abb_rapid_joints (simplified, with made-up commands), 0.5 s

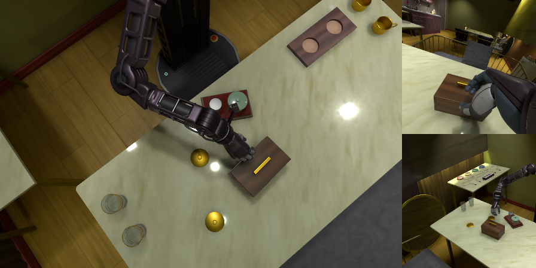R joints 37 53 -39 95 57 -49 43, 567 -224 176, 10 43 -90, 99 -11 6, 26, tips 13 21 104, 18 59 105, 3 61 105, -11 63 102, -23 64 91. Torso joints 668. Base. Camera 581 -416 1043, -15 11 -98, 62 78 -1
MoveAbsJ [36.7,52.6,-38.9,95.3,56.6,-49.3,43.1], v10, fine, tool0;
g_MoveTo 26.4;
Set_thumb [12.8,21.0,103.5];
Set_index [17.6,59.3,104.6];
Set_middle [3.3,60.8,104.8];
Set_ring [-10.6,62.9,102.3];
Set_little [-23.4,64.1,91.3];
Set_torso [667.6];
Set_base [0.0,0.0,0.0];

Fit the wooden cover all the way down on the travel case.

MoveAbsJ [56.8,39.1,-45.6,65.3,66.9,-57.7,10.9], v300, fine, tool0;
g_MoveTo 32.4;
Set_thumb [13.1,16.3,104.2];
Set_index [17.6,61.4,104.8];
Set_middle [3.2,61.7,104.8];
Set_ring [-10.6,62.7,102.2];
Set_base [0.1,0.0,0.0];
